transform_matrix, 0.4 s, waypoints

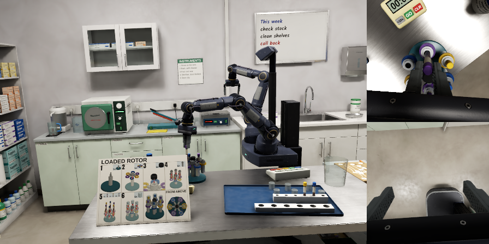R 170 -494 423, 1 -28 -96, -100 -4 0, 110. L 611 432 224, 8 7 -99, 68 -74 0, 15. Base. Camera 662 2105 690, -2 -98 -19, -100 3 -4
right matrix: 0.035 -0.999 0.006 0.170 -0.961 -0.036 -0.276 -0.494 0.276 0.004 -0.961 0.423; gripper: 0.110
left matrix: 0.731 0.678 0.079 0.611 0.674 -0.735 0.073 0.432 0.107 0.000 -0.994 0.224; gripper: 0.015
base: 0.000 0.000 0.000

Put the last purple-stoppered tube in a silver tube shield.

right matrix: 0.035 -0.999 0.007 0.170 -0.960 -0.036 -0.277 -0.494 0.277 0.003 -0.961 0.423
left matrix: 0.731 0.678 0.079 0.611 0.674 -0.735 0.073 0.433 0.108 0.000 -0.994 0.196; gripper: 0.011
